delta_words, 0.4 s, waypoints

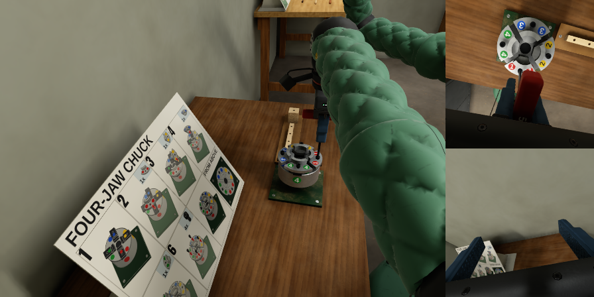R 175 108 996, -94 29 -15, -3 37 93, 110. L 191 423 576, 0 100 -1, 26 1 97, 15. Camera 1416, -5 61 79, 100 8 0

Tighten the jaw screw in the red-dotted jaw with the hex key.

R left 1 tipaway 0 L left 1 up 4 near 1 cw 35 close 14
